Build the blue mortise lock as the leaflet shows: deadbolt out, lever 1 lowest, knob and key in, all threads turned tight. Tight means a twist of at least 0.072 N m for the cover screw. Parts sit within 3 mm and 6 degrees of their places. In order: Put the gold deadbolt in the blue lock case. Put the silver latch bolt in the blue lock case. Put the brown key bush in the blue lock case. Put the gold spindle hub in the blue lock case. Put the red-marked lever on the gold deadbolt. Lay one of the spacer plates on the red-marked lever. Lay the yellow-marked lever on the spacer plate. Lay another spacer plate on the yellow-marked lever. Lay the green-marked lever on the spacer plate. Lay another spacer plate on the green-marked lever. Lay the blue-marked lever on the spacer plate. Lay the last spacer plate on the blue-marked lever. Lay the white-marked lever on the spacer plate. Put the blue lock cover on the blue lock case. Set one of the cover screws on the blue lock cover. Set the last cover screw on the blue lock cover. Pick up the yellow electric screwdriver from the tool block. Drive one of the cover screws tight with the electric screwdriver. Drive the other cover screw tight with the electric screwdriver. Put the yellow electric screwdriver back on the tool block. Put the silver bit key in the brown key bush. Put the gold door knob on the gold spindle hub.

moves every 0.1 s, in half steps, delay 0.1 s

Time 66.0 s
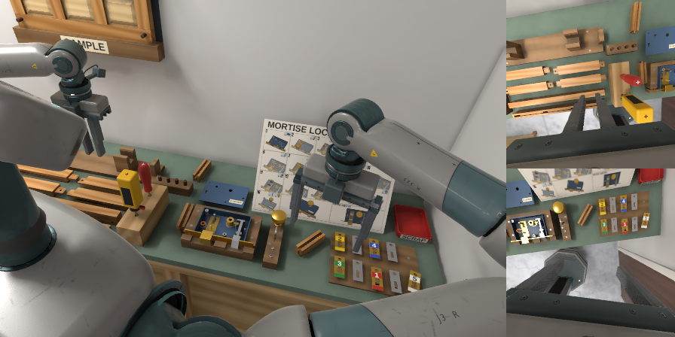C539 R544637364500600500588500452128e596582298 L397646438500600499598500479024e315583419

R478504496498510510500
R467506496499514515500e500502500
R457508494497518520500
R447508493495524526500e499498497
R438506494492532531500e500500496
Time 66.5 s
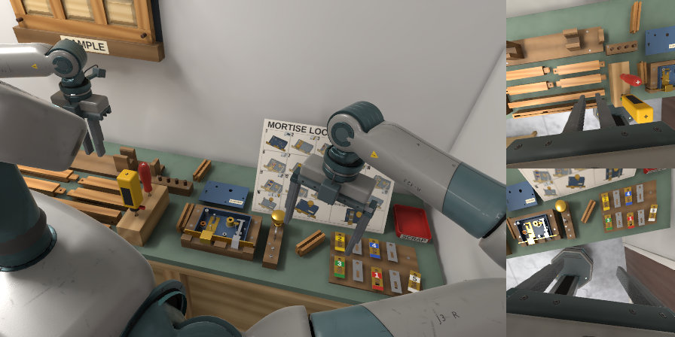C539 R539638363493600499584506446128e596583298 L397646438500600499598500479024e315584419

R427502494489538534500e501500496
R419498495485544539500e501502496
R412494496482548542500e503508497
R406486501478556547500e502506494
R402478505472562551500e503506493
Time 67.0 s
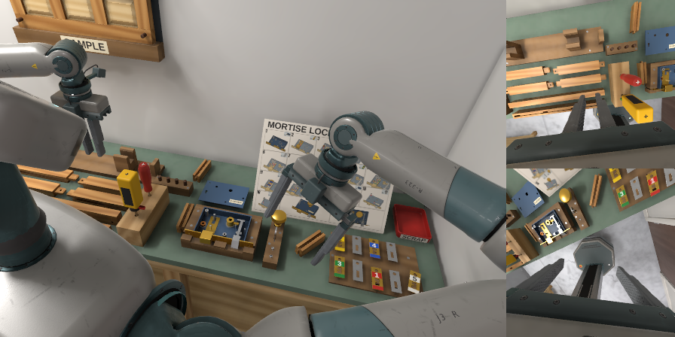C539 R523638362465594496560519422128e596583297 L397646438500600499598500479024e315583419

R401468512466568556500e501504492
R404458521461574558500e502506490
R409448532453578561500e501506492
R419440544446584563500e502508490
R431434557438588566500e502508488
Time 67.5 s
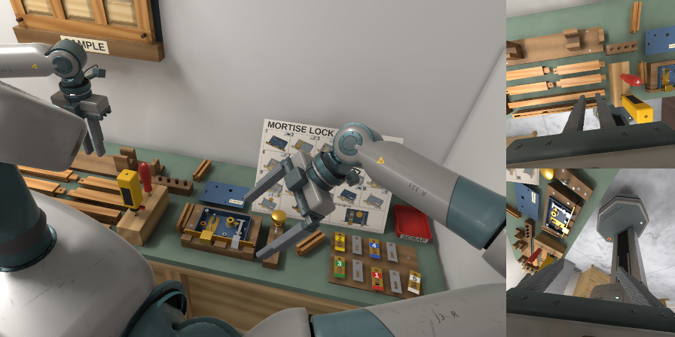C539 R503631366431572501507508401128e597583295 L397646438500600499598500479024e315584419

R449432573431592570500e502512488
R469432589424594572500e504514489
R493438604416596575500e504514489
R518448616411598577500e502508490
R545464624407600580500
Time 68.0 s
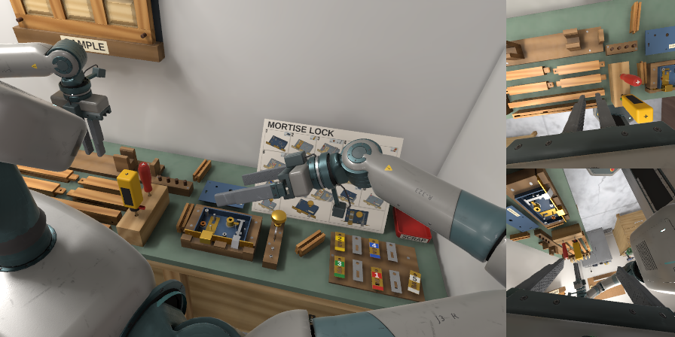C539 R495618383411538526457449426128e597585292 L397646438500600499598500479024e315583419

R572484626404602583500
R599504623403602587500
R622520617402604589500
R642528605406604590500
R656530589413604593500
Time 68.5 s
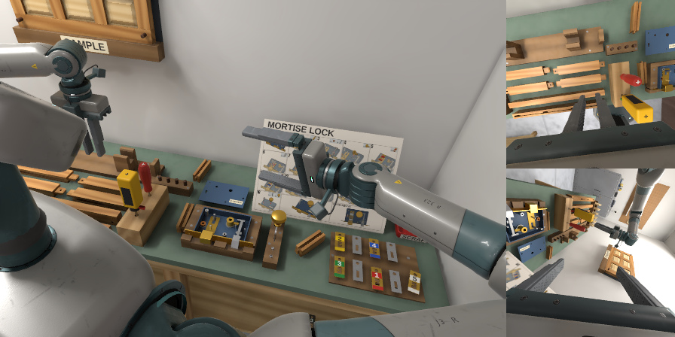C539 R512617409428520567481402509128e597586289 L397646438500600499598500479024e315584419

R666526569421602594500
R672520548430602595500
R672514527437602594500
R669518504443602594500e498484467
R665526483446602591500e495482473
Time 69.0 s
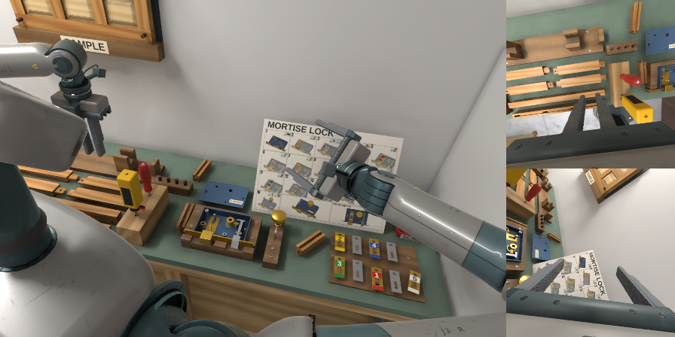C539 R545622421471530591563435541128e597584282 L397646438500600499598500479024e315584419

R658542466449600583500e495482479
R646558453450594569500
R633574443449584551500
R616582437447570533500e498490516
R596588432443554521500e499496530
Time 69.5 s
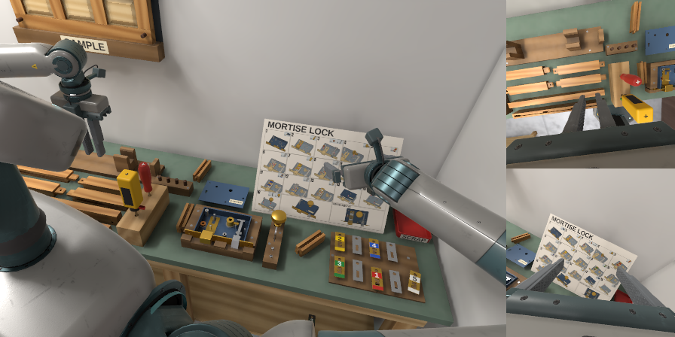C539 R576632414509557582599487498128e596581280 L397646438500600499598500479024e315583419

R576588428439540513500e502500535
R557584423438528511500e500496540
R536572422441520510500e499494542
R520562420444514513500e498494540
R506550423448510514500e498496538
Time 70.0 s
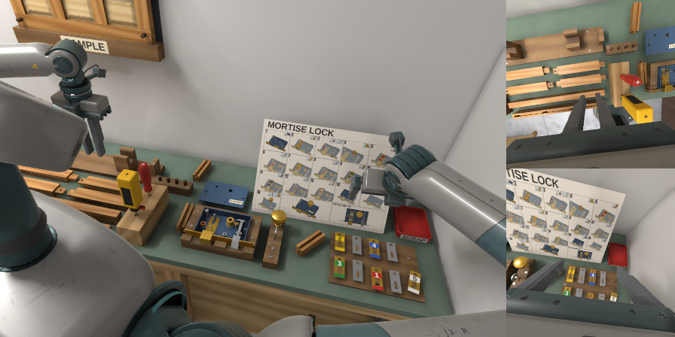C539 R589649401519584552597492478128e597581284 L397646438500600499598500479024e315584419

R496540426451506516500e498500538
R489530432456502515500e499502536
R483522438459500517500e499504536
R482516446464500516500
R479510454471498515500
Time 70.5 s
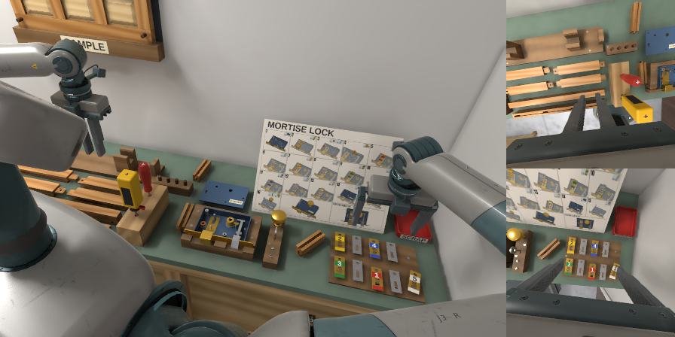C539 R589658386509598517597495476128e596581291 L397646438500600499598500479024e315583419

R481506461476498512500
R483502466481498510500
R487498473484498509500
R492498482489498507500
R495498490
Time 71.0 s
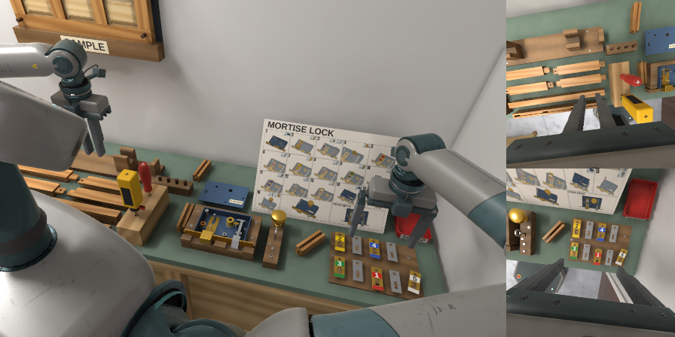C539 R585659379501600502598499478128e596581294 L397646438500600499598500479024e315583419

hold
hold
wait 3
R499496497
hold
hold
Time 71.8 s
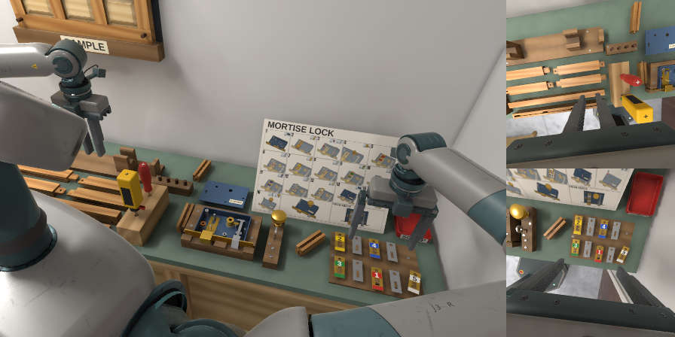C539 R585659378500600500598500479128e596581294 L397646438500600499598500479024e315583419

hold
R499500497
R503510499
R511524500
R522552504
R531578508500500500460
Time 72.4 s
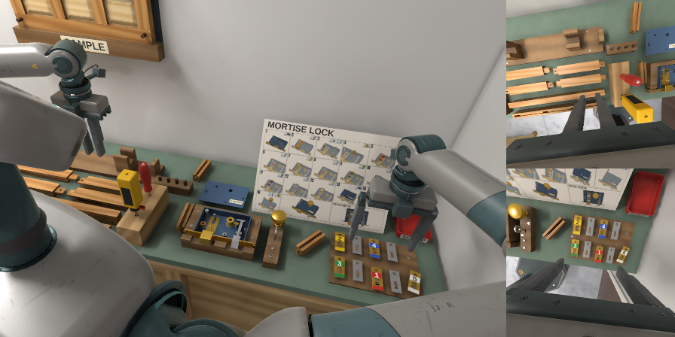C539 R586662378500600500598500479128e596583295 L397646438500600499598500479024e315583419

R539602510500500500460
R543616512500500500460
R535620509500500500460e503546531
R524612505501500498460
R512588502
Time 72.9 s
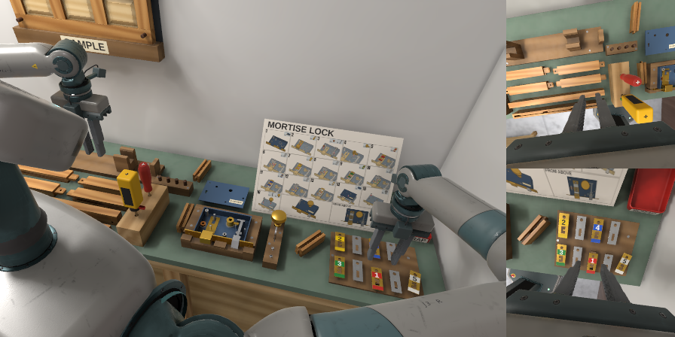C539 R594685381500600499598500479037e597592300 L398646438500600499598500479024e315583419

R504562500
R501534498
hold
hold
hold
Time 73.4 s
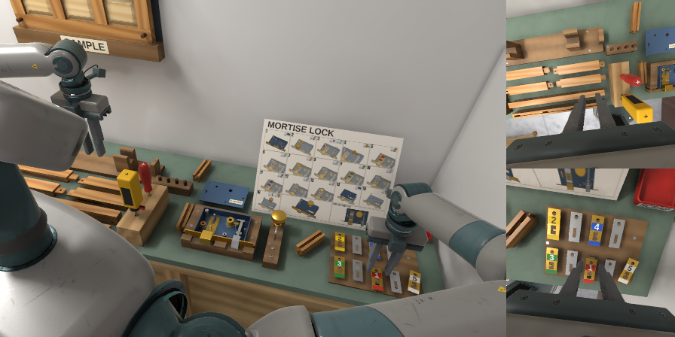C539 R594693381500600499598500479037e598596301 L397646438500600499598500479024e315584419

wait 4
R502506501
R502514501
R502520501
R500520500502500501500
hold
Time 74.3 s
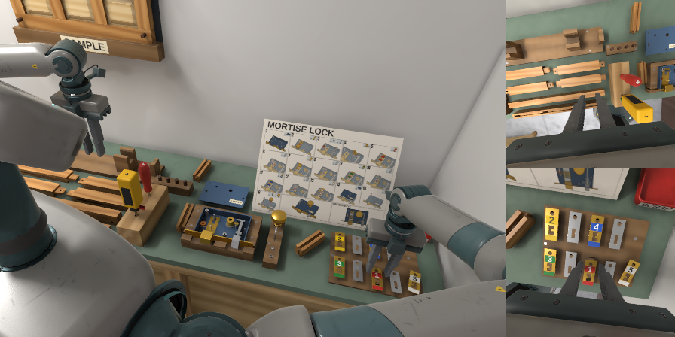C539 R595696381500600500598500478037e598597302 L397646438500600499598500479024e315584419

R499506497
hold
hold
R499498497500500500486
hold
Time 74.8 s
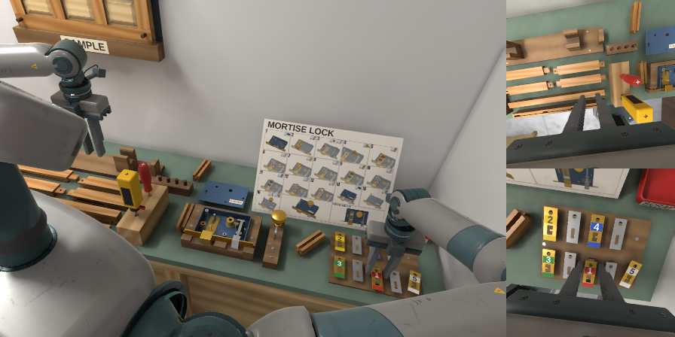C539 R595697381500600500598500478027e598598302 L397646438500600499598500479024e315584419

hold
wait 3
R500488500
R498472499
R498444499
R494420500e498466495
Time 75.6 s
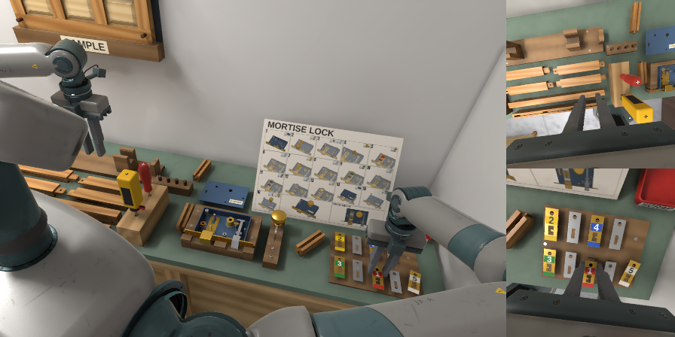C539 R595694381500600500598500478028e598596301 L397646438500600499598500479024e315584419

R469410509e495458502
R437416519e491456524
R402442531e487464544
R383468539
R371490541
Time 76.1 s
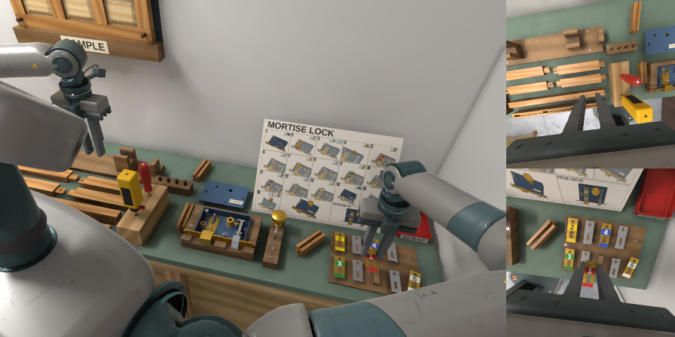C539 R582679386501600500598500478028e596588305 L397646438500600499598500479024e315584419

R369496542
R367498541e473486588
R366498543e469486593
R366500543e463486597
R366500543e458490600
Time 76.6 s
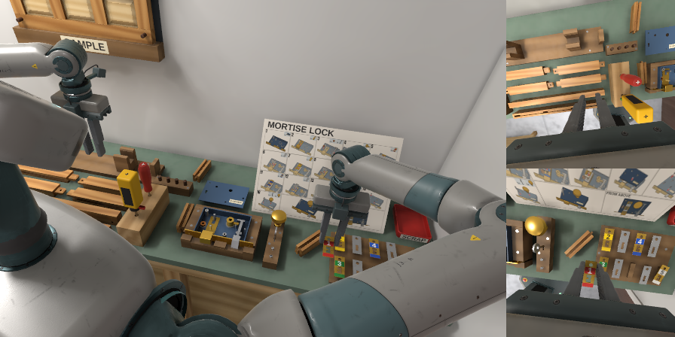C539 R555679395501600500598499478028e591585322 L397646438500600499598500479024e315583419

R369500542e450490603
R367498541
R367498541
R366498543
R368498544e427496603
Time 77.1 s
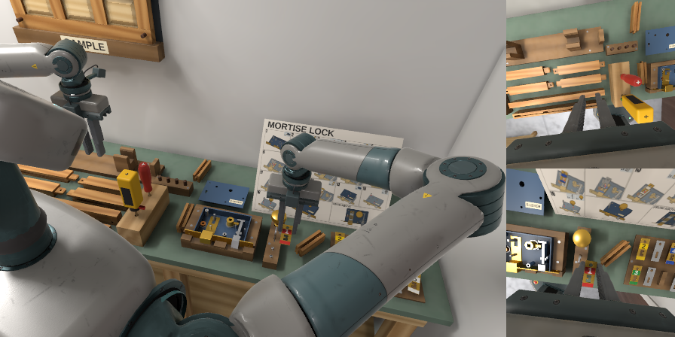C539 R527679404501600500598499478028e579584343 L397646438500600499598500479024e315583419

R368498544e421496601
R369498542e416498597
R369498540e411502593
R369498540e409504587
R369500540e403510585
